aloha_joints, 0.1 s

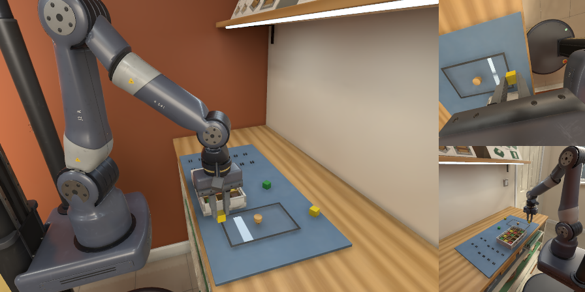R joints 21 17 110 0 52 66, 367 -120 98, 1 -1 -100, -100 -5 0, 21. Torso joints 498. Base. Camera 250 -600 509, 23 88 -42, 96 -27 -5
[0.370, 0.303, 1.924, -0.008, 0.907, 1.155, 0.19, 0.498, 0.000, 0.000, 0.000]

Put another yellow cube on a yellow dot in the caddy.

[0.218, 0.308, 1.918, 0.000, 0.911, 1.329, 0.18, 0.498, 0.000, 0.000, -0.001]
